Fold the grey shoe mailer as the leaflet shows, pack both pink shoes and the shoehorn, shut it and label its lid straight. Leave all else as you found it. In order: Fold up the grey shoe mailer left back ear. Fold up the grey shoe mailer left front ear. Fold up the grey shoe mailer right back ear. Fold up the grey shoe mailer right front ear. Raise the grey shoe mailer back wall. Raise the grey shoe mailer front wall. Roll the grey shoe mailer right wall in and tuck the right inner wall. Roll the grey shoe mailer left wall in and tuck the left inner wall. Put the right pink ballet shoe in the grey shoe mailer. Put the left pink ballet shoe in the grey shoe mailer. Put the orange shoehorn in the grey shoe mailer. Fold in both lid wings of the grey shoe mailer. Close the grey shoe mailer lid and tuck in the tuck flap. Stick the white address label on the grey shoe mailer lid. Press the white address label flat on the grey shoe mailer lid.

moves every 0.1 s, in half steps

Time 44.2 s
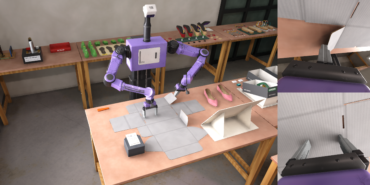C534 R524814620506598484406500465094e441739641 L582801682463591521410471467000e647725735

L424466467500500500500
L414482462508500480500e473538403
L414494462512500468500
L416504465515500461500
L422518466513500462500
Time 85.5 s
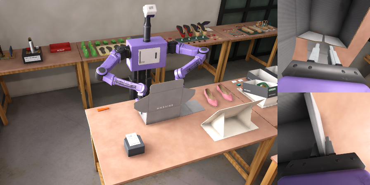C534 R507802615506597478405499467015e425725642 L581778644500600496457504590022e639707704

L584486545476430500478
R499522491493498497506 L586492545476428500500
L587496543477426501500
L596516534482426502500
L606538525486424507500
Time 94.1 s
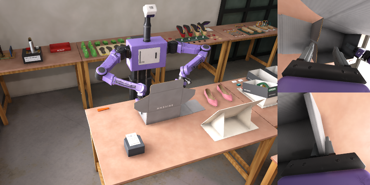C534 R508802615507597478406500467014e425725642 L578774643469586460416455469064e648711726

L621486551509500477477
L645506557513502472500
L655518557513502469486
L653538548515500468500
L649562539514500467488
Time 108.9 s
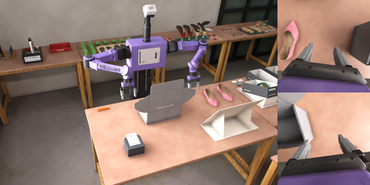C534 R480765619507598483406500465094e399709663 L622777666512595473404504474068e647712758

L640528567497512502500
L641526569497512502509
L639524570497512502500
L639524570497512502509
L640524567495512503500
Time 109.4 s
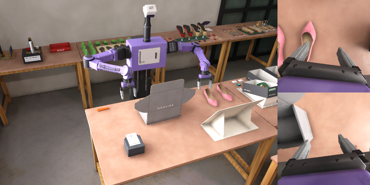C534 R480765619507598483406500465094e400709663 L650781679507595469402501482094e636725779

L632524563495512503500
L596516546
hold
hold
hold
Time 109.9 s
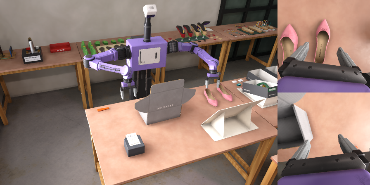C534 R480765619506598483406500465094e400709662 L668784688503594466401499488094e633727783

hold
L500502500
hold
hold
R499498503
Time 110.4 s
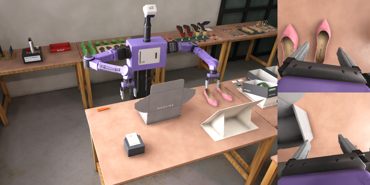C534 R480765619506598483406500465094e400709662 L668785688504594467401500487094e633727783

R498496504
hold
hold
hold
hold
L489538505518502502468
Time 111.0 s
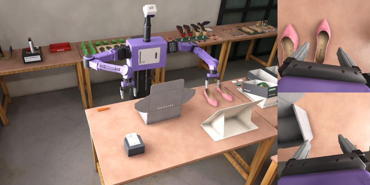C534 R480765620506598483406500465094e399708663 L668785688504594467401500487094e633727783

R500500500 L477576508538502503460
L467608512552502506460
L467612512555502506478
L479598512539500505500
L488578508523500502500
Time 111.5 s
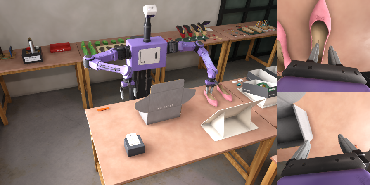C534 R480765620506598483406500465094e399708663 L662803689500600495401499489032e643718768

L496564505
L498556504
L501540502
L500522500500500500468
hold
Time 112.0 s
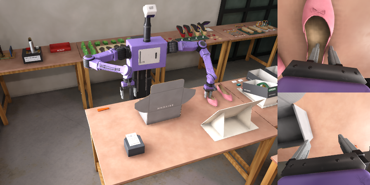C534 R480765620506598483406500465094e399708663 L662813690500600499401500488018e646715761

hold
hold
hold
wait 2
L500468500
L498436501
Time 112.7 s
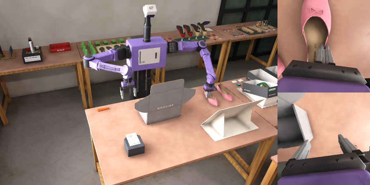C534 R480765620506598483406500465094e399708663 L662813690500600500401500488004e646715761

L491406497497506499500
L476398492500512500500
L443400480500528500500
L410404467502544499500
L386408456500558500500
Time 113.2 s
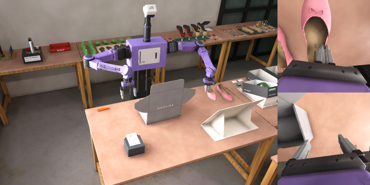C534 R480765620506598483406500465094e399708663 L655794688500600499400500501004e643718769

L374412453500562500500
L368424452500562500500
L363438448500558500500
L358454444500554500500
L355464439500550500500
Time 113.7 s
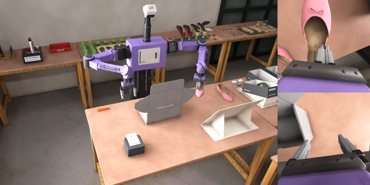C534 R480765620506598483406500465094e399708663 L629779678500600499409501541004e647712759

L352472438500548500500
L349476438498546501500
L349478438498546501500e492436353
L349478438498546501500e475442345
L353482436499544503500e462456344
